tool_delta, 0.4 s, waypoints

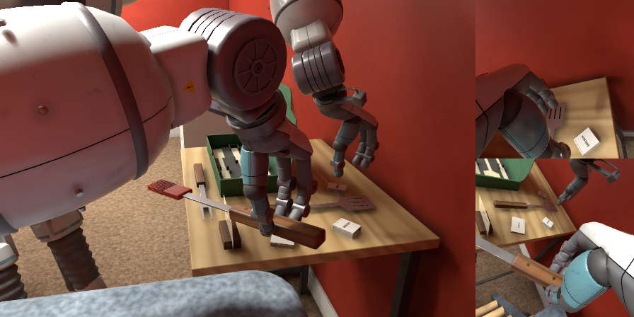R 50 268 427, 0 100 -7, 66 6 75, 22, tips 22 42 152, 29 84 154, 6 85 154. L 256 324 739, -1 100 1, -80 0 -60, 65, tips 21 -15 153, 30 -100 155, 6 -101 155. Base. Camera 502, 0 38 92, 100 1 0

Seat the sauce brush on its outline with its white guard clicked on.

R500497506500501500486t503527489i501480494m500491498 L502495593501502481499t500499500i500501500m500501500 B500500500
